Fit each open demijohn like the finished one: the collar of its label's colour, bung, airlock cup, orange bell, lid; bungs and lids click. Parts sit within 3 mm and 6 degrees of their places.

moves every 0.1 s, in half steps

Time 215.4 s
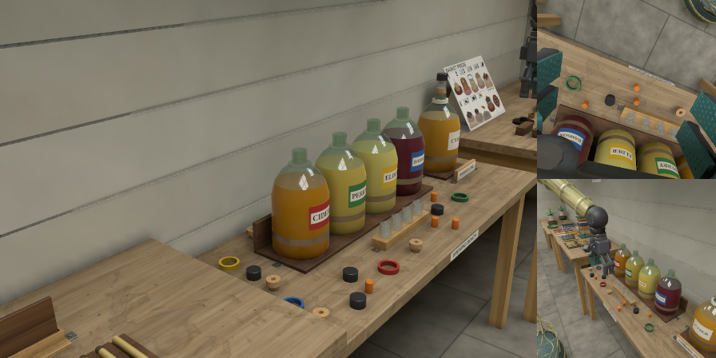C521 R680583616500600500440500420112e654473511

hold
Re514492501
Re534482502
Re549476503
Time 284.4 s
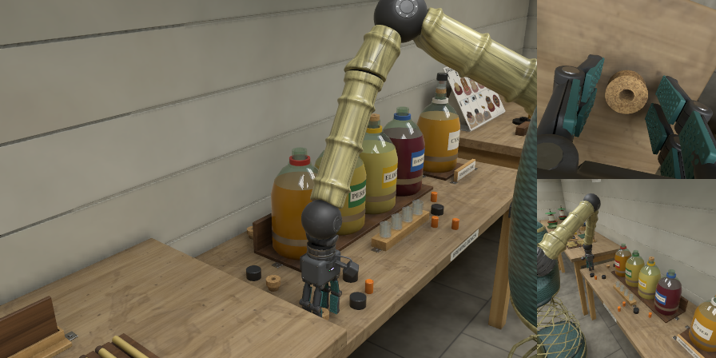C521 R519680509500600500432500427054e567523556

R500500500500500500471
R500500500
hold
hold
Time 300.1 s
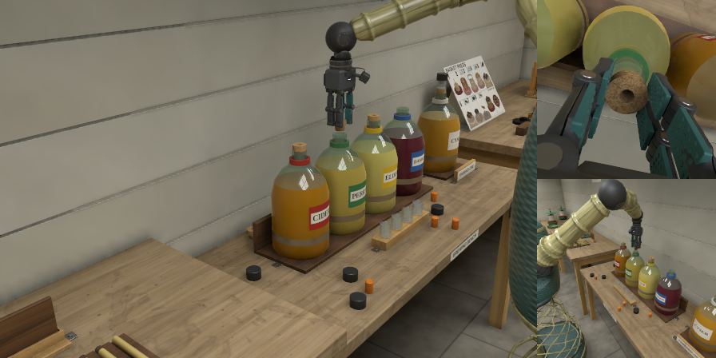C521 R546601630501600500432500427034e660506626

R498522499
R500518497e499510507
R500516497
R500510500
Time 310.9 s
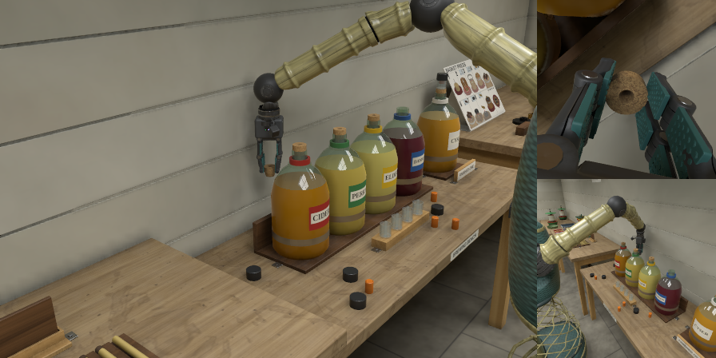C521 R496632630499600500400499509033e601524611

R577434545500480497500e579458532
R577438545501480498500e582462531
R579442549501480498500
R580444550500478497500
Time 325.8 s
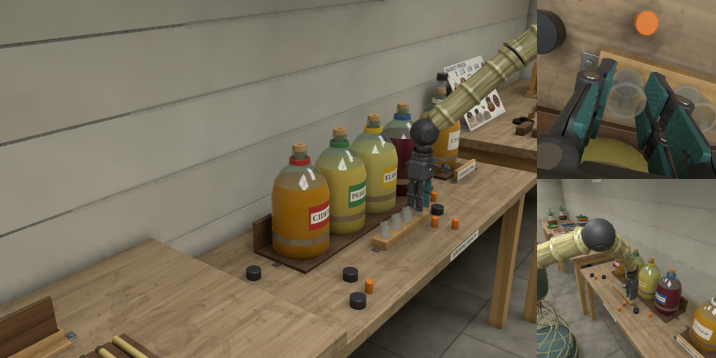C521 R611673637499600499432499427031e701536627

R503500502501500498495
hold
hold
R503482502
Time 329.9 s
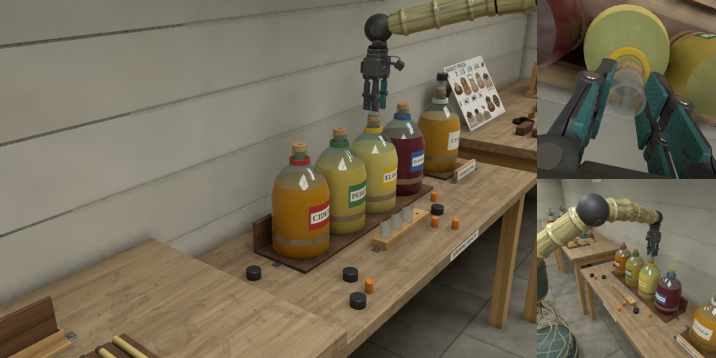C521 R578599665499600500432499427030e686518616

hold
R505508504500500497514
hold
hold
hold
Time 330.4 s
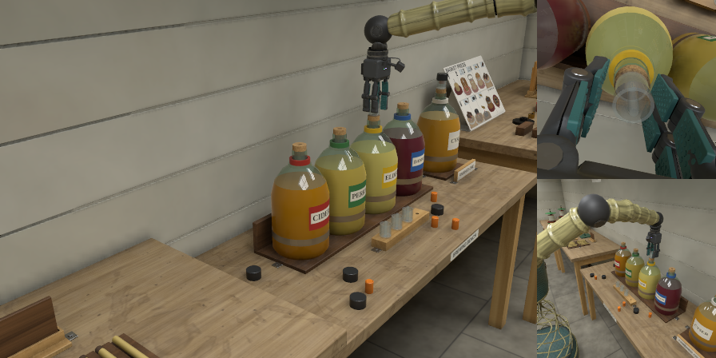C521 R579600666500600499432500427045e686518617

hold
hold
hold
hold
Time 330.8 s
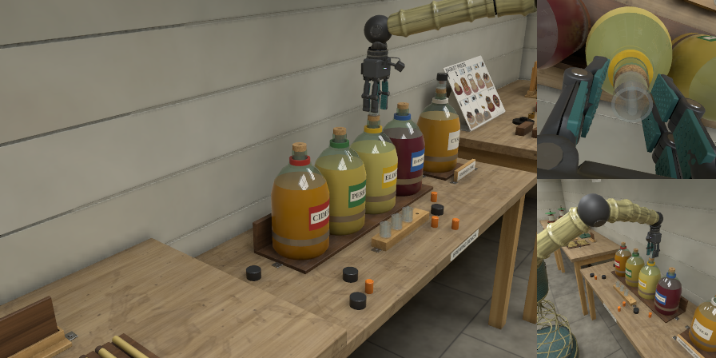C521 R579600666500600499432500427045e686518616

hold
R495494496
R495488493
R497474495
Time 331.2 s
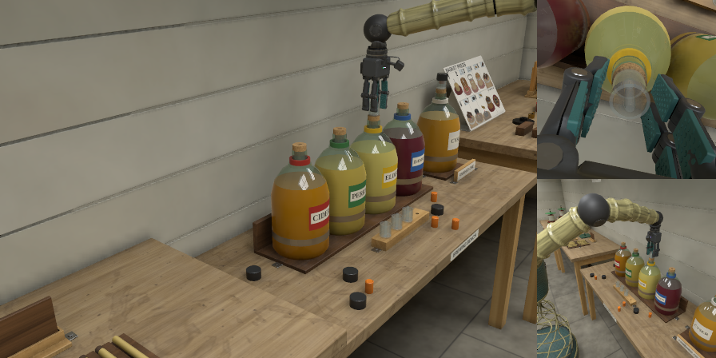C521 R579599665500600499432500427045e686518616

R499460494
R503456490
R509464476
R519480446e539478490
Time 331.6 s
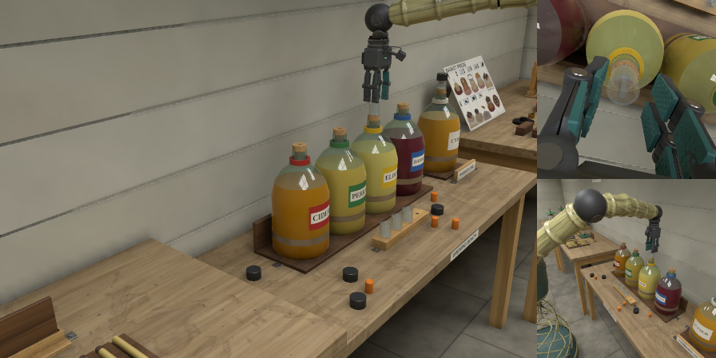C521 R579591663500600500432500427045e687513614

R527496420500500500503
R532518408
R528540405e543484490
R522562410e530496498
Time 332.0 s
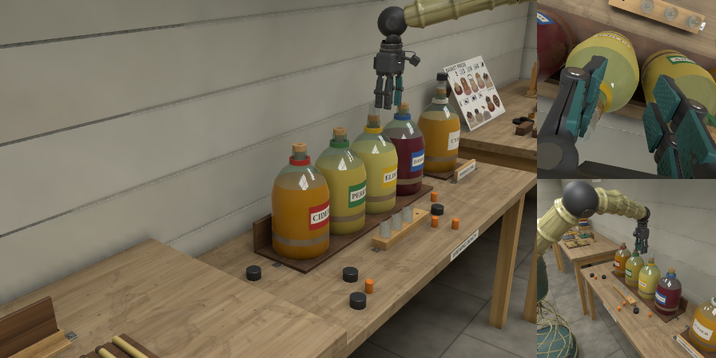C521 R585594644500600500432500427048e698508611

R517576420e517500501
R511584427e502504504
R506588434e492510507
R504596440e483514509
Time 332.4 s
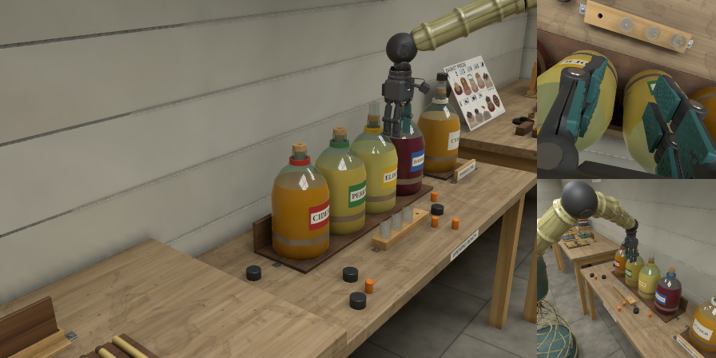C521 R588612628500600500432500427048e699509611

R504600447e476518511
R499598456e467520513
R498602460e458524515
R496606466e452528516
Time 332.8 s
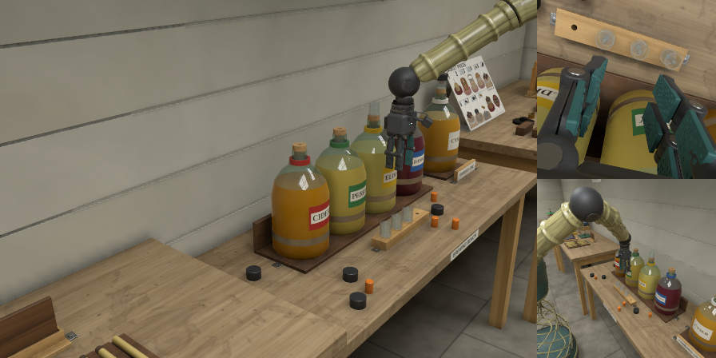C521 R589634618500600500432500427048e691513614

R495604471e449534516
R496596476e453534514
R495582483e457530512
R496558492502500501500e468524508
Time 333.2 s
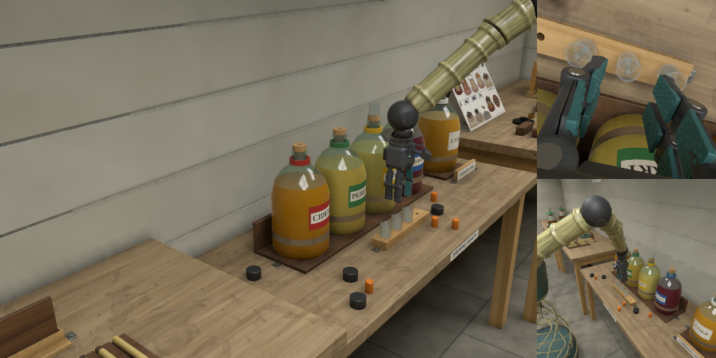C521 R588655613501600500432500427048e680520617

R498536496
R501516498
hold
hold
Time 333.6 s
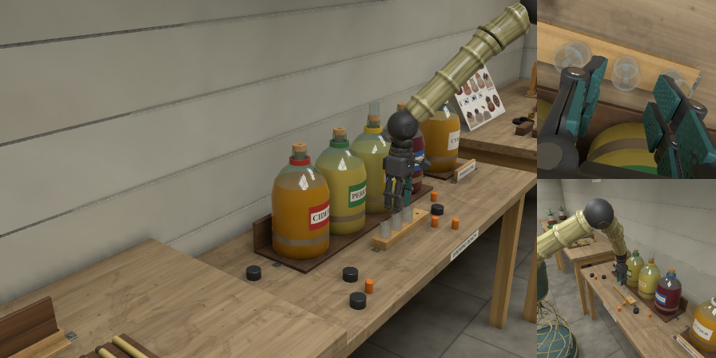C521 R588660612500600500432500427048e677522618

hold
hold
R500520500
R500538500
R500544500
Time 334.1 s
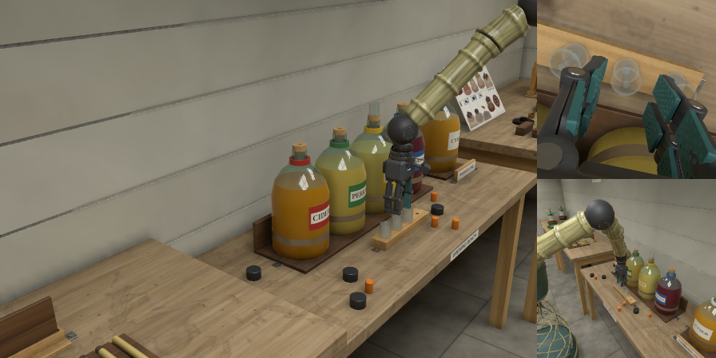C521 R588664612500600500432500427048e675524618

R498538499e485522509
R500532497
R500528500
R500516500
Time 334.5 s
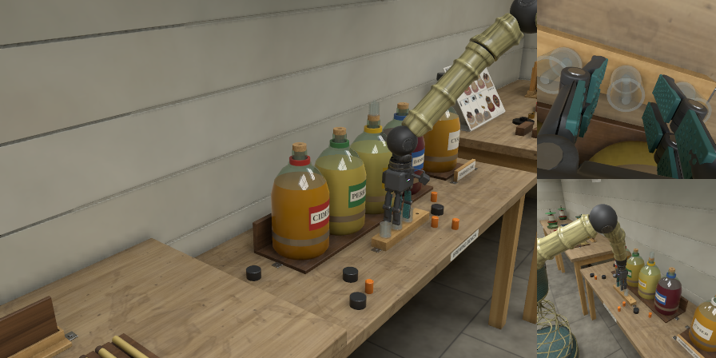C521 R588672612500600500432500427048e672528619

hold
hold
R500500500500500500480
hold
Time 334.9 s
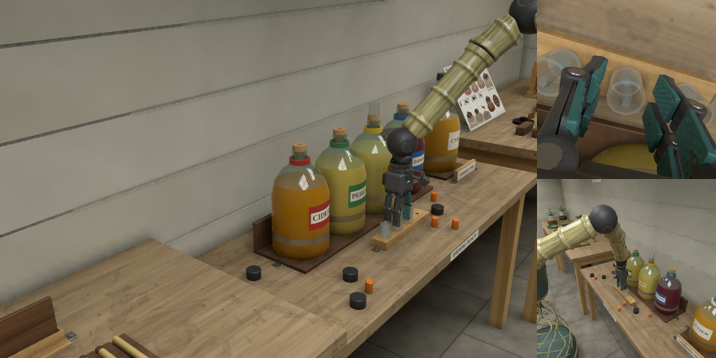C521 R588672612500600500432500427043e671528619

hold
hold
hold
R501500498500500500495
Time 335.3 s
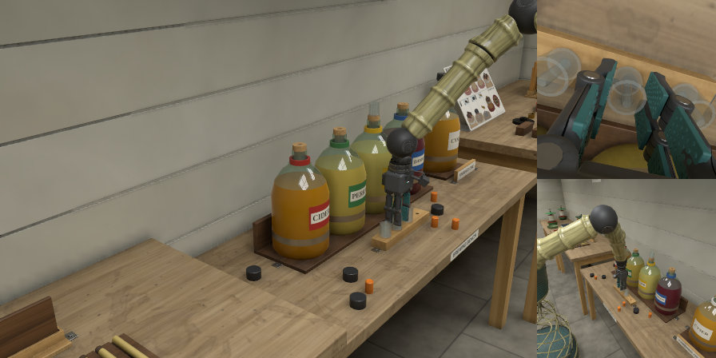C521 R588672612500600500432500427031e671529619

hold
hold
hold
R498482499
R498462499
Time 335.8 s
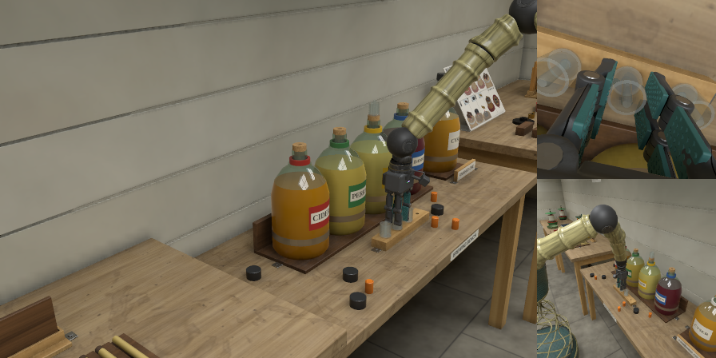C521 R588671612500600500432500427030e672528619

R500448500e528476494
R498440499e531476493
R491422498e534466489
R484404495e529460482
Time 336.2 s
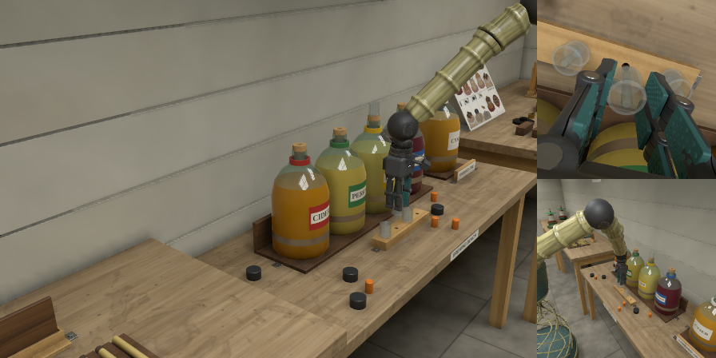C521 R587658612500600500432500427030e678521617

R475394493e524458479
R468394493e516460477
R461398492e506464477
R455400490e499466476
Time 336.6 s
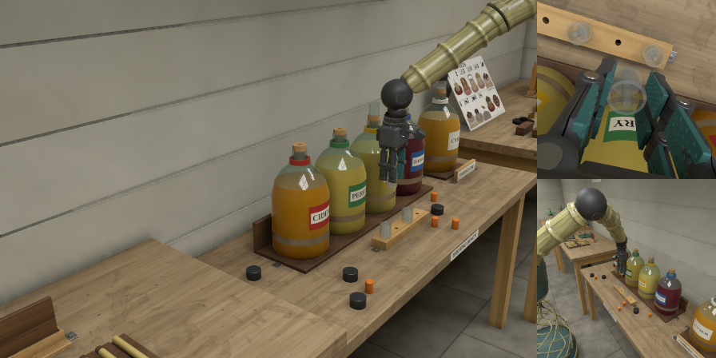C521 R580635611500600500432500427030e682512612

R449402488e489470476
R445404485e481472475
R440406486e473474473
R435410485e467476474
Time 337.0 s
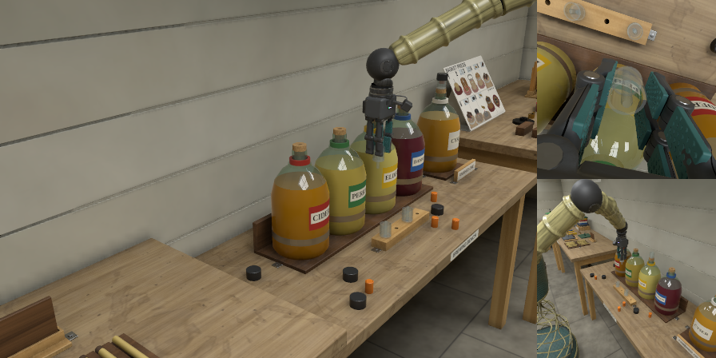C521 R569614608500600500432500427030e678506607

R430414483e458480472
R427420483e451484472
R422426482e444488471
R416432480e435492469
